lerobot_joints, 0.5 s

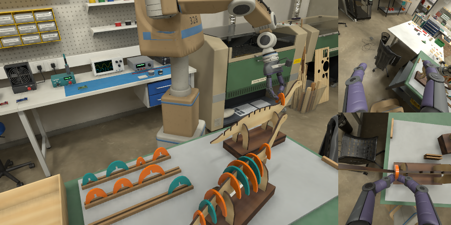R joints 94 -8 -128 68 -70 -5 -60, 491 -168 196, 31 -33 -89, -67 -74 3, 0, tips 0 -5 144, 0 11 145. L joints 39 78 -19 142 -60 -21 -123, 425 294 437, 78 -35 -52, -12 -90 43, 126, tips 0 75 146, 0 -74 147. Torso joints 738. Base. Camera 381 -1117 619, -33 81 -49, 94 35 -6
{"right_j1.pos": 94.0, "right_j2.pos": -7.6, "right_j3.pos": -128.4, "right_j4.pos": 67.6, "right_j5.pos": -69.7, "right_j6.pos": -4.8, "right_j7.pos": -60.3, "right_grip.pos": 0, "right_thumb_x.pos": 0.0, "right_thumb_y.pos": -5.1, "right_thumb_z.pos": 144.5, "right_index_x.pos": 0.0, "right_index_y.pos": 10.8, "right_index_z.pos": 145.0, "left_j1.pos": 39.0, "left_j2.pos": 77.7, "left_j3.pos": -19.1, "left_j4.pos": 142.5, "left_j5.pos": -59.6, "left_j6.pos": -21.2, "left_j7.pos": -123.2, "left_grip.pos": 100, "left_thumb_x.pos": 0.0, "left_thumb_y.pos": 74.6, "left_thumb_z.pos": 146.0, "left_index_x.pos": 0.0, "left_index_y.pos": -74.1, "left_index_z.pos": 146.5, "t1.pos": 737.7, "forward.pos": 0.0, "left.pos": 0.0, "turn_left.pos": 0.0}

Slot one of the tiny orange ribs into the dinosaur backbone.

{"right_j1.pos": 93.4, "right_j2.pos": -8.1, "right_j3.pos": -129.0, "right_j4.pos": 66.0, "right_j5.pos": -69.2, "right_j6.pos": -4.4, "right_j7.pos": -61.4, "right_grip.pos": 0, "right_thumb_x.pos": 0.0, "right_thumb_y.pos": 15.9, "right_thumb_z.pos": 131.5, "right_index_x.pos": 0.0, "right_index_y.pos": -20.7, "right_index_z.pos": 125.3, "left_j1.pos": 38.9, "left_j2.pos": 77.7, "left_j3.pos": -19.0, "left_j4.pos": 142.5, "left_j5.pos": -59.6, "left_j6.pos": -21.2, "left_j7.pos": -123.2, "left_grip.pos": 100, "left_thumb_x.pos": 0.0, "left_thumb_y.pos": 74.6, "left_thumb_z.pos": 146.0, "left_index_x.pos": 0.0, "left_index_y.pos": -74.1, "left_index_z.pos": 146.5, "t1.pos": 737.7, "forward.pos": 0.0, "left.pos": -0.1, "turn_left.pos": 0.0}
